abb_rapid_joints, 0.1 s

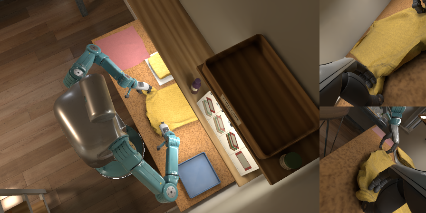R joints 24 71 -45 128 75 -47 -29, 334 -215 18, 0 1 -100, 31 95 1, 31, tips 16 27 124, 21 70 125, 4 75 125. L joints 53 42 -79 129 20 -73 58, 393 85 16, 1 0 -100, -88 47 -1, 28, tips 15 -27 124, 21 -71 125, 4 -70 125. Torso joints 279. Base. Camera 108 -497 1698, 17 25 -95, 81 -59 -1
T_ROB_R: MoveAbsJ [24.3,70.7,-44.8,128.5,75.1,-46.6,-28.9], vmax, fine, tool0;
T_ROB_R: g_MoveTo 31.0;
T_ROB_R: Set_thumb [15.6,26.7,123.7];
T_ROB_R: Set_index [21.2,69.9,125.2];
T_ROB_R: Set_middle [4.0,75.4,124.6];
T_ROB_L: MoveAbsJ [52.5,41.8,-78.9,129.2,19.6,-73.1,58.0], vmax, fine, tool0;
T_ROB_L: g_MoveTo 28.1;
T_ROB_L: Set_thumb [15.4,-27.3,123.9];
T_ROB_L: Set_index [20.9,-70.5,125.0];
T_ROB_L: Set_middle [4.1,-70.1,124.9];
Set_torso [279.3];
Set_base [0.0,0.0,0.0];

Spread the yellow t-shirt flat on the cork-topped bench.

T_ROB_R: MoveAbsJ [24.4,70.6,-45.0,128.2,74.9,-47.1,-28.7], vmax, fine, tool0;
T_ROB_R: g_MoveTo 19.9;
T_ROB_R: Set_thumb [16.1,37.7,120.6];
T_ROB_R: Set_index [20.7,62.2,123.1];
T_ROB_R: Set_middle [4.0,70.4,124.1];
T_ROB_L: MoveAbsJ [52.6,41.7,-79.0,129.0,20.0,-73.3,57.9], vmax, fine, tool0;
T_ROB_L: g_MoveTo 29.6;
T_ROB_L: Set_thumb [15.4,-25.6,124.2];
T_ROB_L: Set_index [20.9,-71.5,125.8];
T_ROB_L: Set_middle [4.1,-70.0,125.8];
